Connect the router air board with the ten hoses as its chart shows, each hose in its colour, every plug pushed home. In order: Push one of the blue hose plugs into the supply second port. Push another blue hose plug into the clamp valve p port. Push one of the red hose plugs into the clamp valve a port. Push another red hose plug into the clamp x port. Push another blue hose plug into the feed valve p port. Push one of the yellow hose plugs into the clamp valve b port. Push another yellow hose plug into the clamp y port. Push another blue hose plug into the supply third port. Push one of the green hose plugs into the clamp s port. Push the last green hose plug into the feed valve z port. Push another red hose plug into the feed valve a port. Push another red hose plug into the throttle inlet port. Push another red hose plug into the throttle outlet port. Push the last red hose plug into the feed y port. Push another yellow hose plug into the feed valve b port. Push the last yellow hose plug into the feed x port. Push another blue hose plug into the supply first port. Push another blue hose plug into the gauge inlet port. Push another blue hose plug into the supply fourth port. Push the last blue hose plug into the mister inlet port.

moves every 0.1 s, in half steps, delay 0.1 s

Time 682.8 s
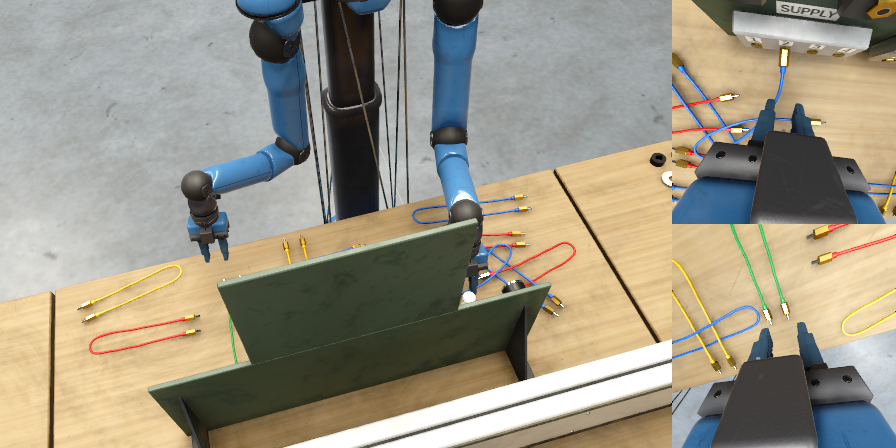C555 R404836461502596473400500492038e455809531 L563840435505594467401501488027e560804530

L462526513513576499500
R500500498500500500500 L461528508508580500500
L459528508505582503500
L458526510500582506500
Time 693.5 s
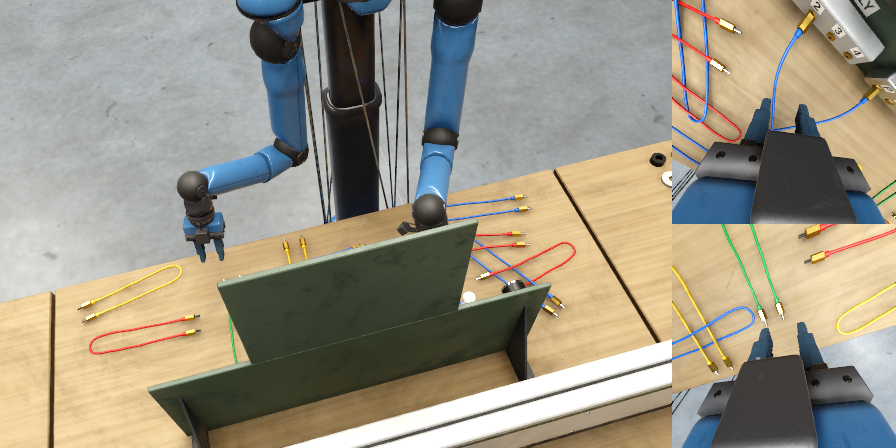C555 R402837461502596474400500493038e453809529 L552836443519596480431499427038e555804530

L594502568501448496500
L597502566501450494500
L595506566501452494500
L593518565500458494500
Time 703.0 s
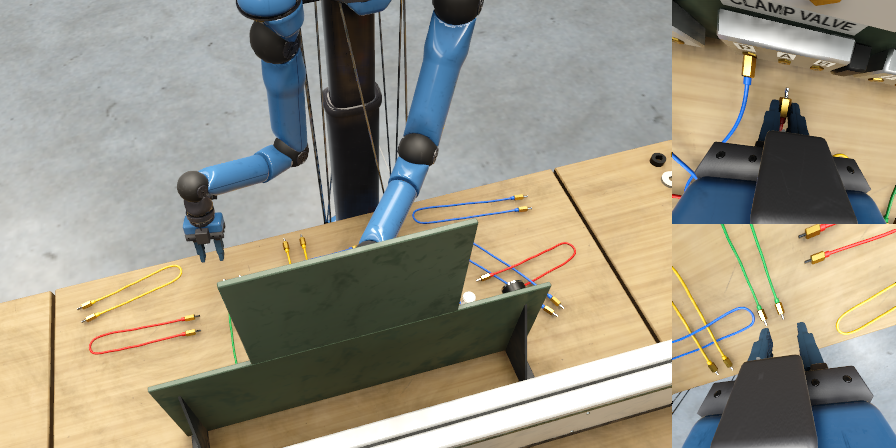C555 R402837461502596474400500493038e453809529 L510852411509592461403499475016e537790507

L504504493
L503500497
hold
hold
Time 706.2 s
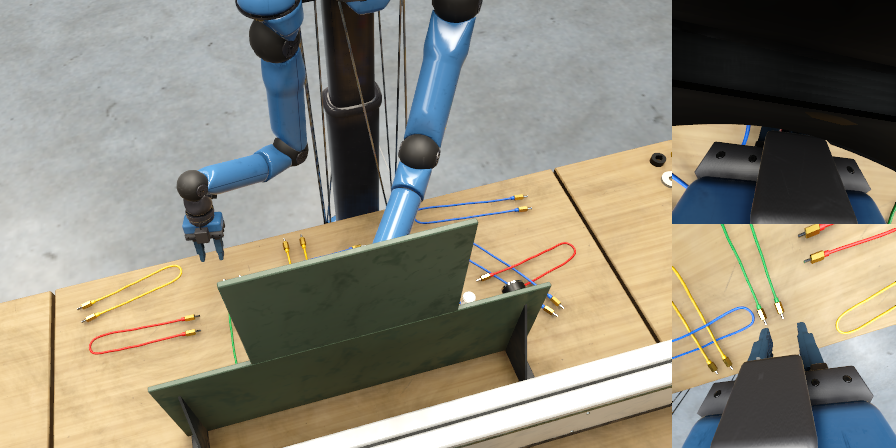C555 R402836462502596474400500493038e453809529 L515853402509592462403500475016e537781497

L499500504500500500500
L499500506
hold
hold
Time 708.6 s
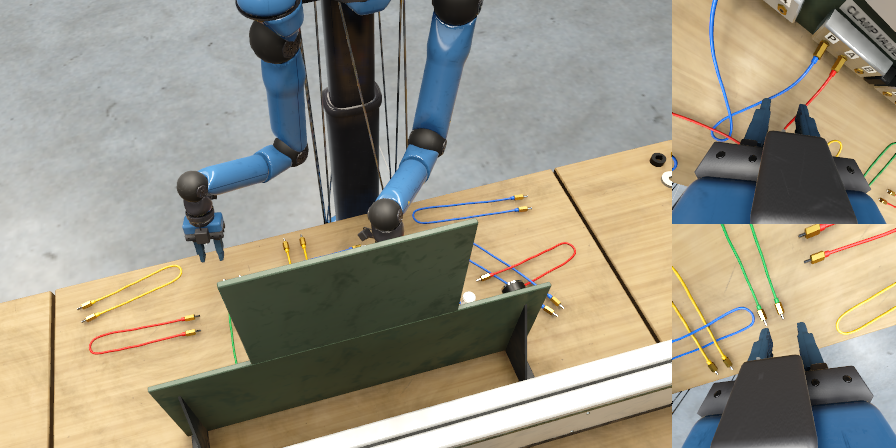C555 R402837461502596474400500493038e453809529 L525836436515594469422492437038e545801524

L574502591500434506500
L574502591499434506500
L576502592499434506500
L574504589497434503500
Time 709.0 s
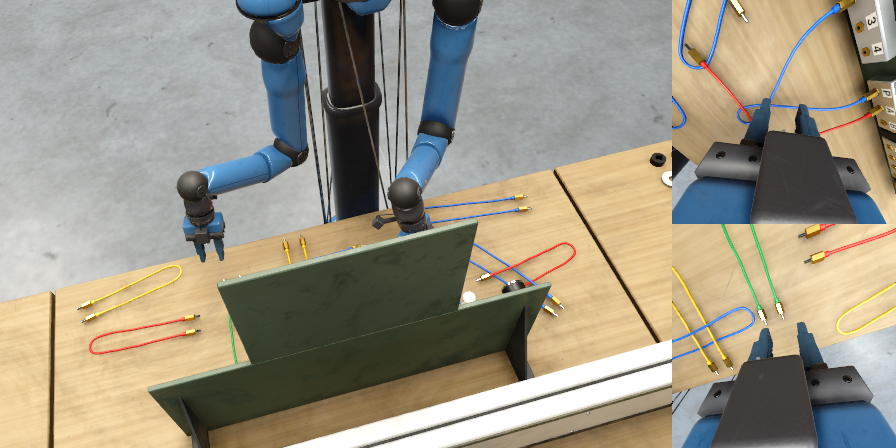C555 R402837461502596474400500493038e453809529 L541836456523595477462487408038e552806538

L569516584500436500500
L563532576504442499500
L548556562511450497500
L534572546516460494500
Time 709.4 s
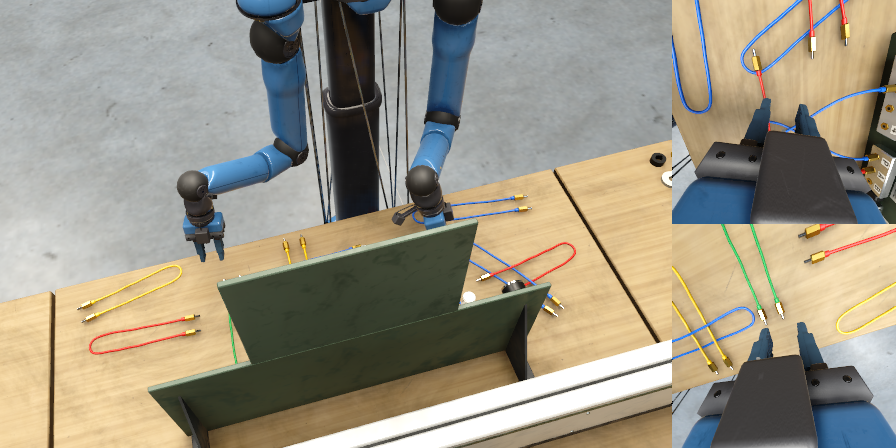C555 R402836461502596474400500493038e453809529 L556843475530595493510490401038e558809553

L519562530514472493500
L511540515509484496500
L504518507505494497500
L501506504502498499500
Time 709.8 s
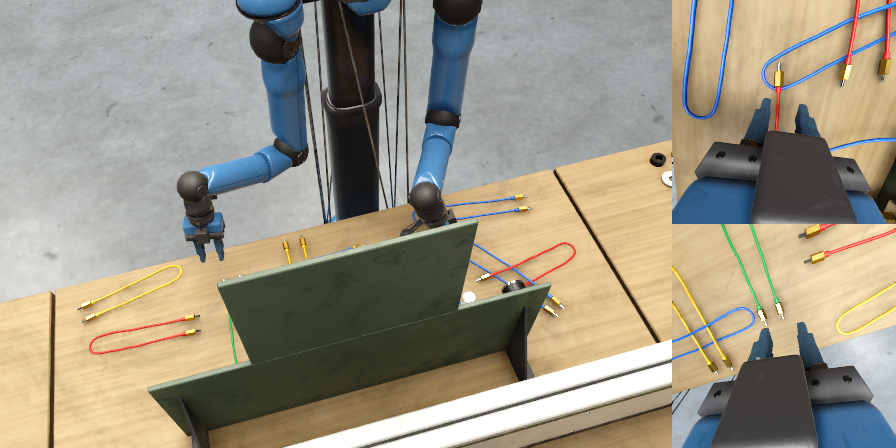C555 R402837461502596474400500493038e453809529 L559853479533594505524497403038e558809553

hold
hold
hold
L496510499502496500480
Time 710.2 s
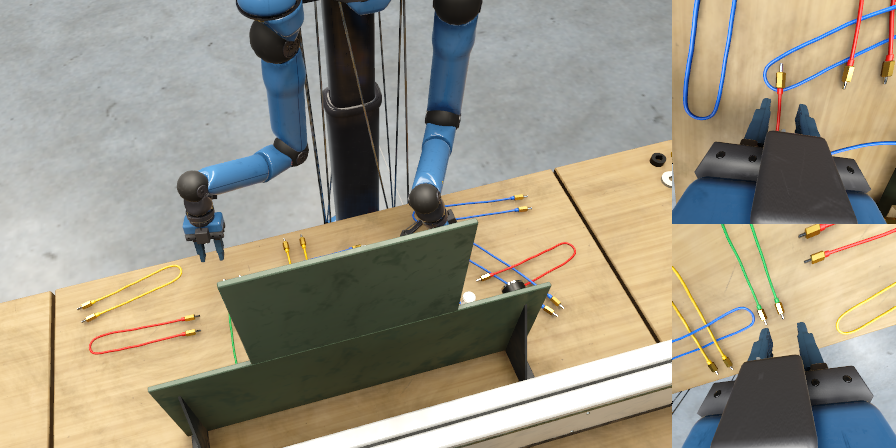C555 R402837461502596474400500493038e453809529 L559853479534594506524497403038e558809553

L492522500502490500500
L489532501502486499500
L489536503504486499500
L491534502
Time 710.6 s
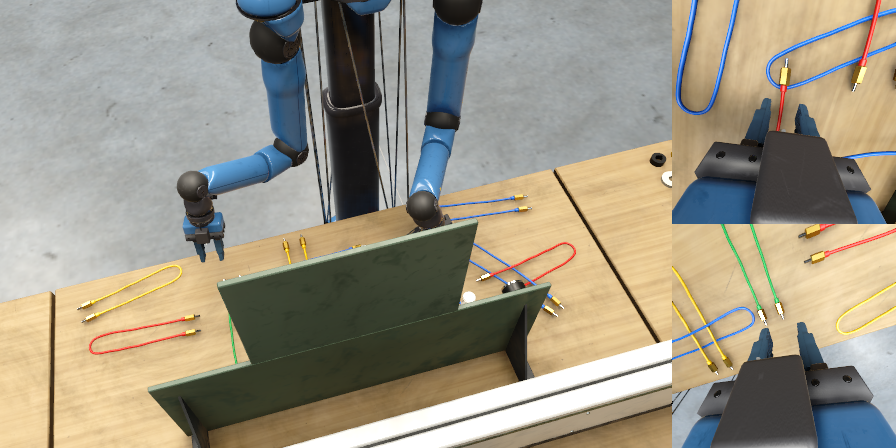C555 R402837461502596474400500493038e453809529 L557859480534594511532499405029e558808551

L496528499500498500500
L500522500500498500500
L500516500
hold
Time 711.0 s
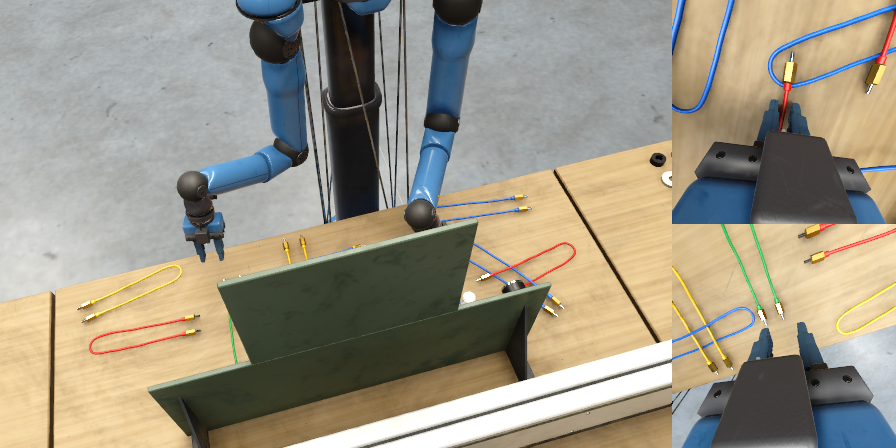C555 R402837461502596474400500493038e453809529 L557865479534593512535500406018e557808549

hold
L500500502500500500483
hold
hold
hold
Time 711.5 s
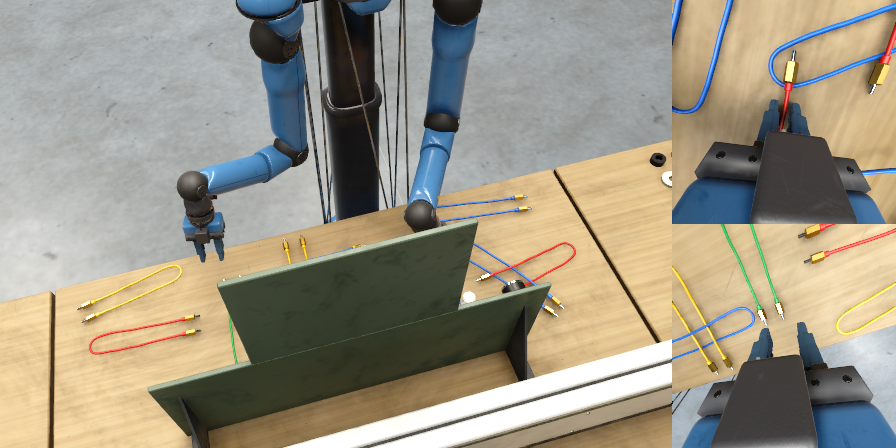C555 R402837461502596474400500493038e453809529 L556866480534593512535500406018e557808550

hold
hold
L500498500
L498488501
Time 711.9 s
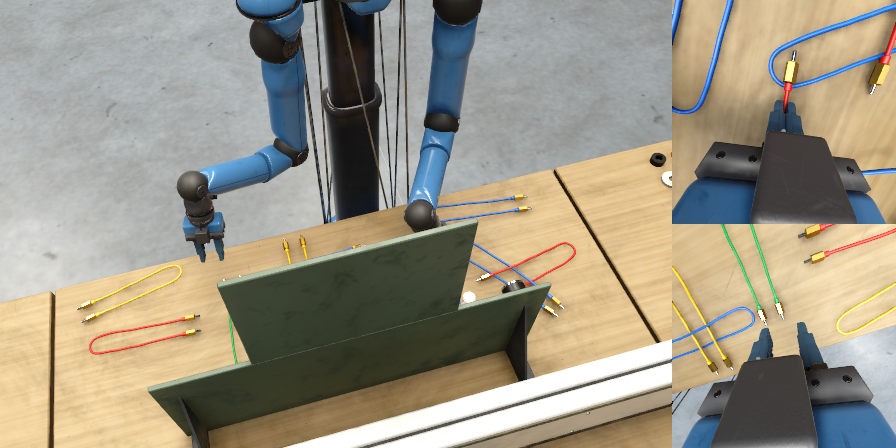C555 R402837461502596474400500493038e453809529 L556866480534593512535500406005e557808550

L493478504
L485472511
L475472516
L465482522
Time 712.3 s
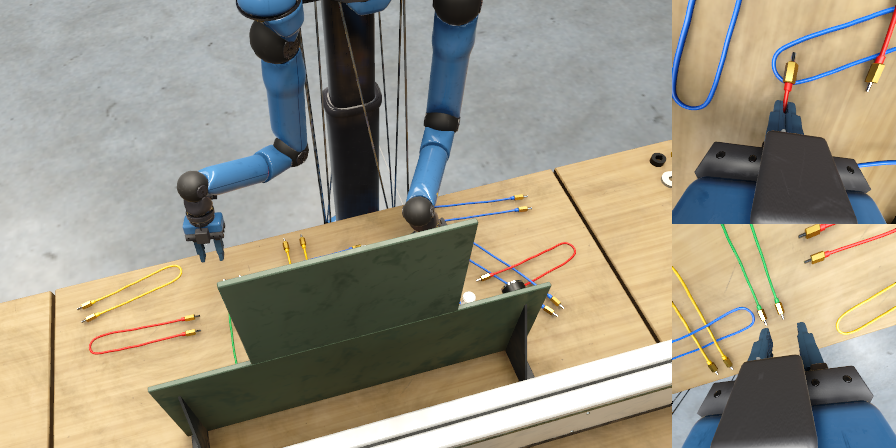C555 R402837461502596474400500493038e453809529 L555862481533593512535500406005e557808550

L460496527
L465514522
L475524516
L485526511
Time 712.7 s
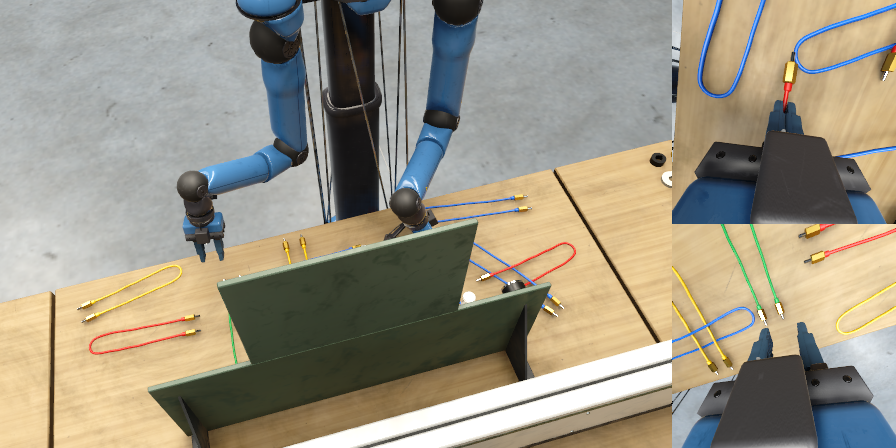C555 R402837461502596474400500493038e453809529 L547861486534593512535500406005e557809552

L490522506500500502512
L495512503
hold
hold
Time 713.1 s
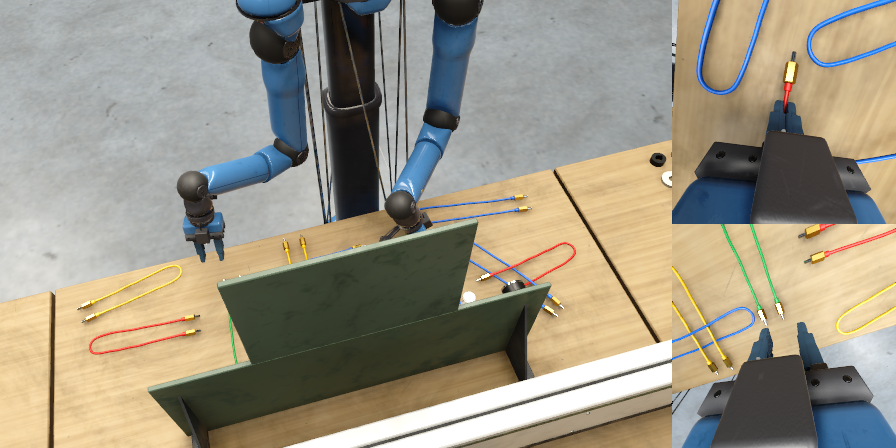C555 R402837461502596474400500493038e453809529 L544865487533594512535500406005e557809553

hold
hold
L500498500
L500488500
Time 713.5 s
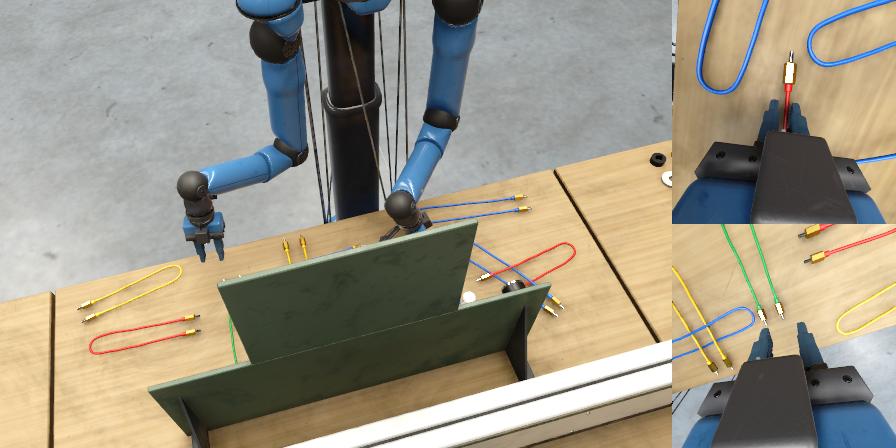C555 R402837461502596474400500493038e453809529 L544865487533594512535500406017e557809553

L502478500500500500521
L512470503498502500500
L523466508494502500500
L534466511491502502500
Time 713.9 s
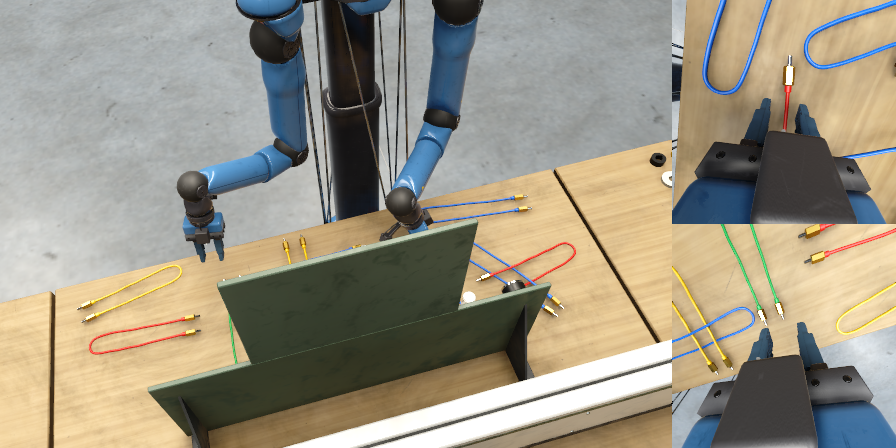C555 R402837461502596474400500493038e453809529 L545861487533594511534499406038e558809554

L542470513491504502500
L536478511491504502500
L525486508494502500500
L514492503
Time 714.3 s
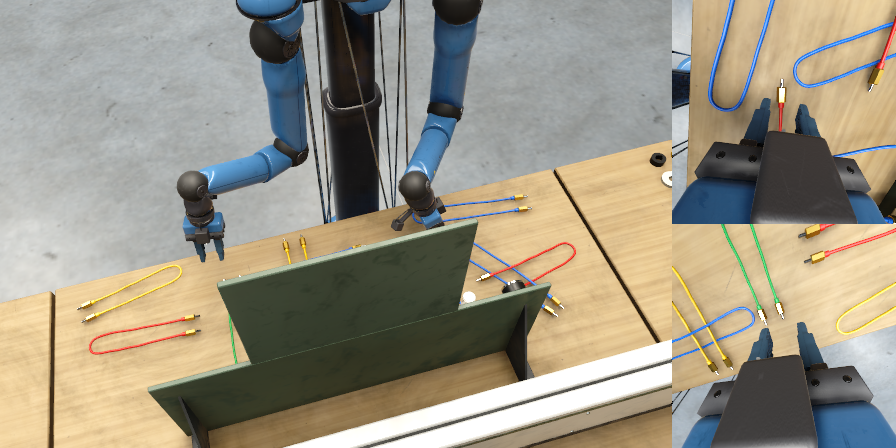C555 R402837461502596474400500493038e453809529 L553854490531595504532493405038e561809562

hold
L500498500500500500500
L500500500
hold
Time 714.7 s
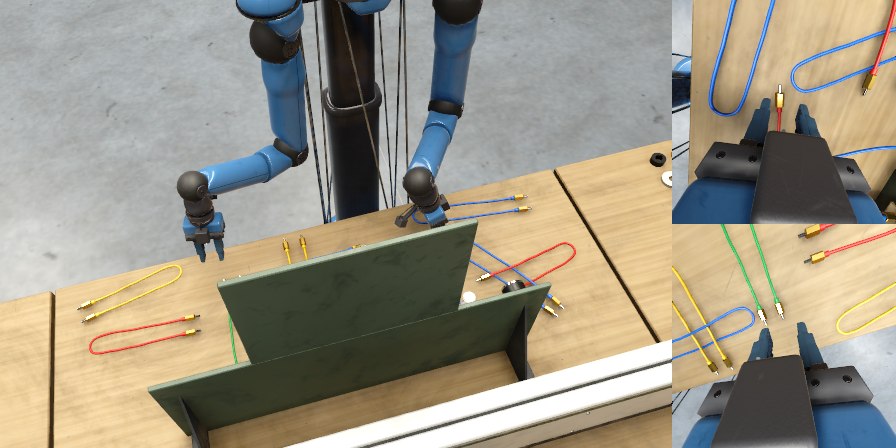C555 R402837461502596474400500493038e453809529 L555853490531595503532492405038e562809564

hold
L495500497500496500491
L487504493500494500500
L480508491502490500500
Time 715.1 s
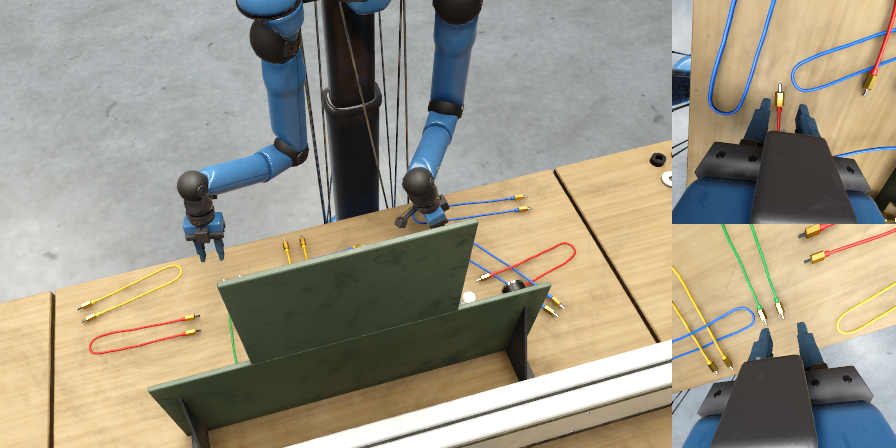C555 R402836461502596474400500493038e453809529 L554854490531595503534492406038e561809563

L476510490504486501500
L480512489504488501500
L489516495504490499500
L501522502504492499500
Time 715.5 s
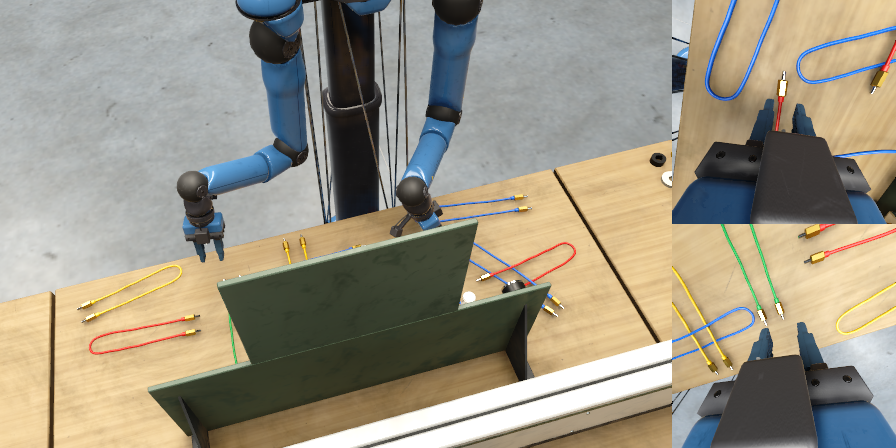C555 R402837461502596474400500493038e453809529 L550856488531595509542495409029e560809558

L514526510506496500500
L522528512506498500500
L520528511504500499500
L516524510505500497500
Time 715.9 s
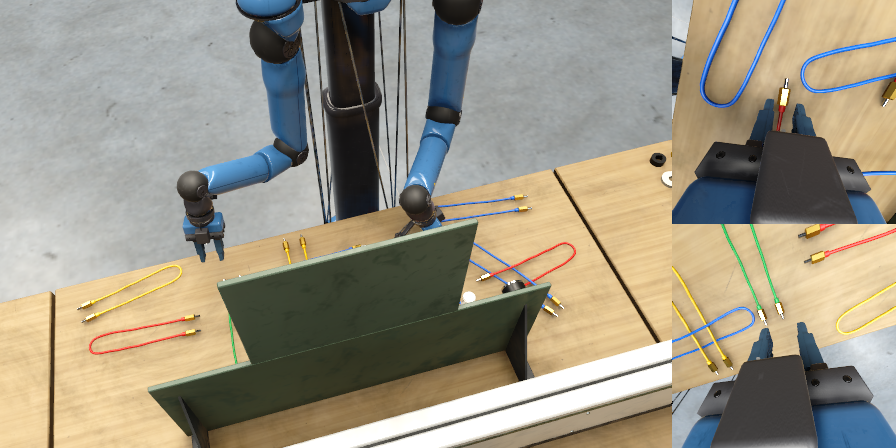C555 R402837461502596474400500493038e453809529 L553862489531594514544498410029e559809557

L511516507
L506510501
L502506500
hold
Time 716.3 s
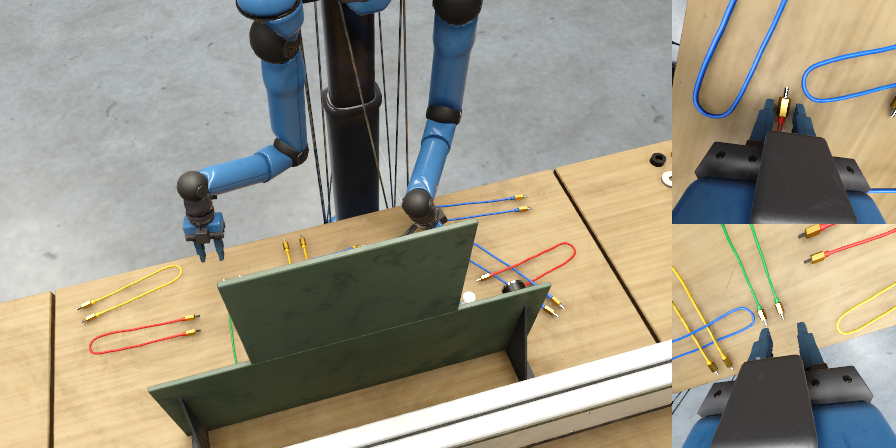C555 R402837461502596474400500493038e453809529 L555866491532593515544499410029e560809558

L500502502500500500471
hold
hold
hold
hold
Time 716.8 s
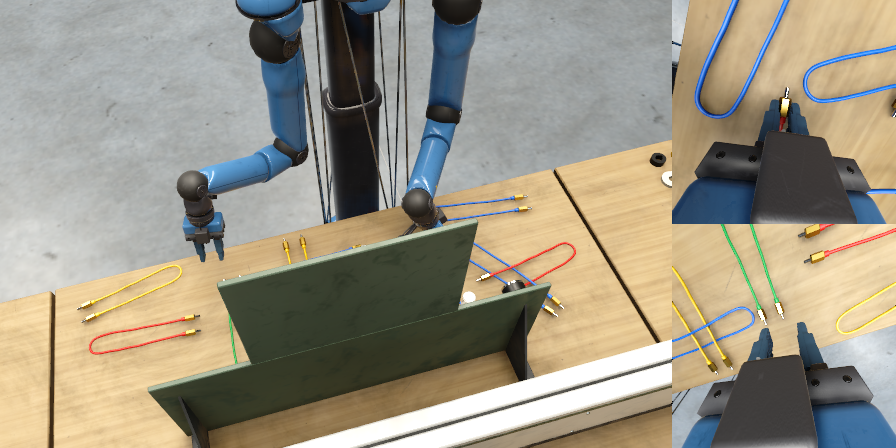C555 R402837461502596474400500493038e453809529 L555866491532593516544500410016e560809558

hold
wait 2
L493492496
L484482492498502501500
L471466482495506503500
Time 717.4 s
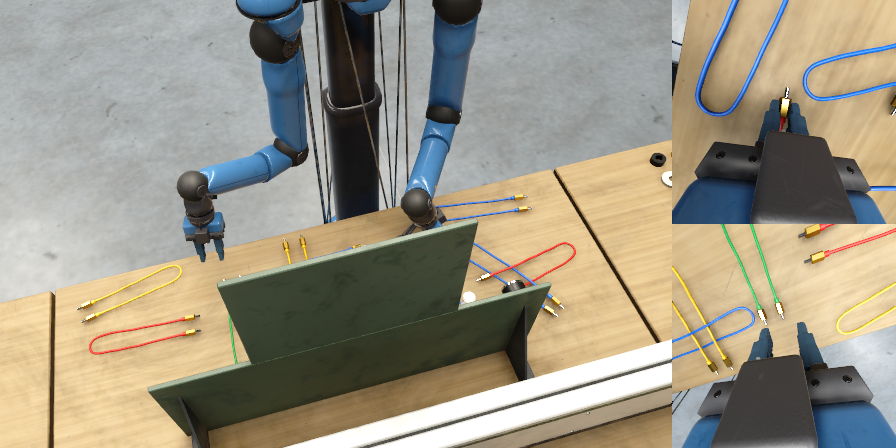C555 R402837461502596474400500493038e453809529 L554864490532593515544499410016e559809558

L462452470493512504500
L458434454490528508500
L461422443487544511500
L465416433485556511500
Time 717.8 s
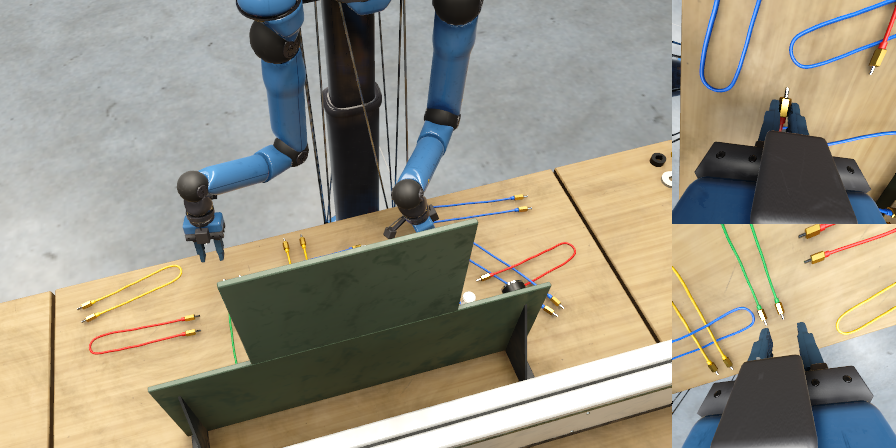C555 R402837461502596474400500493038e453809529 L545852482529596504529495404016e558809554

L467416426485566509500
L467428419489574503500
L466444415494578499500
L463456412498580493500
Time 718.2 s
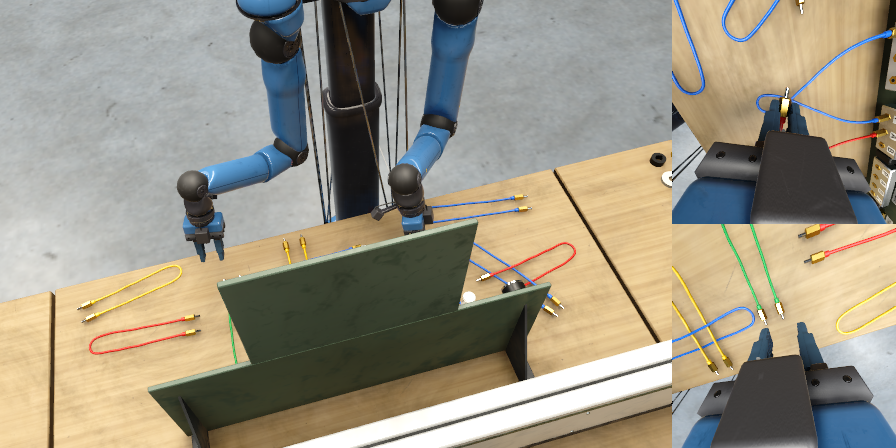C555 R402836461502596474400500493038e453809529 L538836465520596482478486403016e555808547

L461462410501582490500
L459464409500582485500
L461464410498582483500
L465468411498578483500
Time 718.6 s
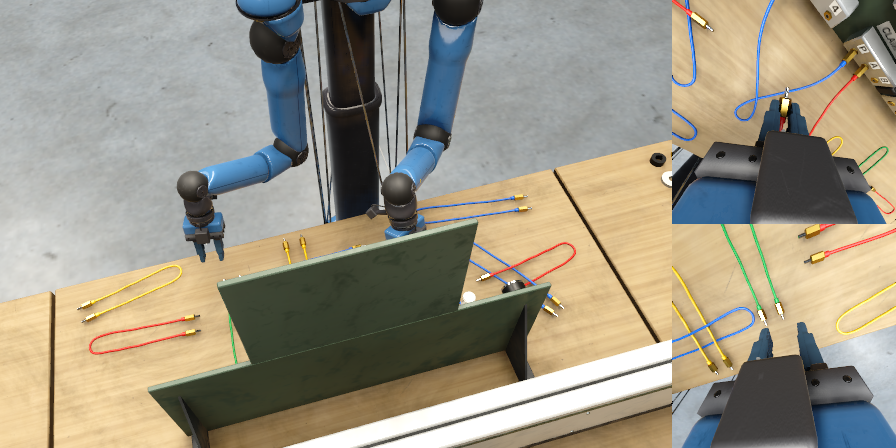C555 R402837461502596474400500493038e453809529 L529827445514595471425491434016e549804532

L473472413498568485500
L489482415497546489500
L505494417497524495500
L513504427498510500500
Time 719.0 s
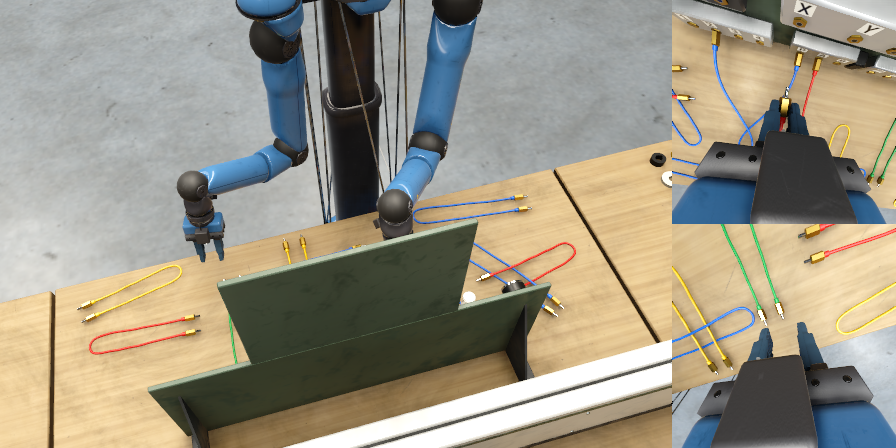C555 R402837461502596474400500493038e453809529 L525822426510593465404500472016e545798518

L515506442
L511504466
L506502485
L501502494
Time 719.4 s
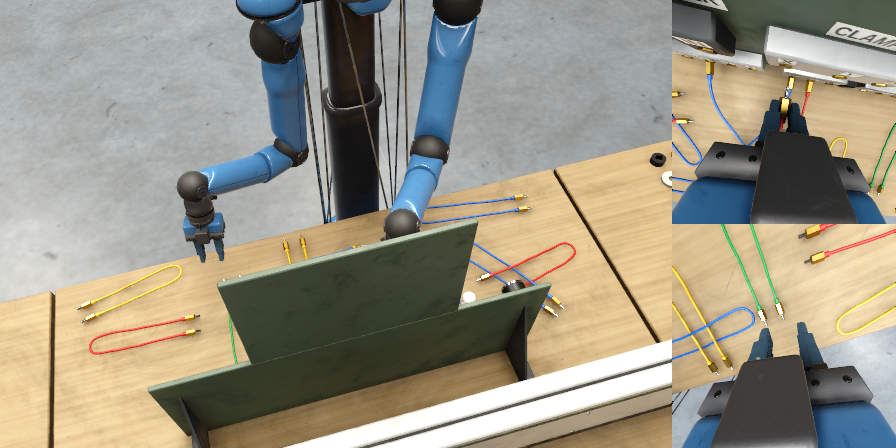C555 R402837461502596474400500493038e453809529 L527823415509593464403499475016e545793509

hold
L500500500
hold
hold
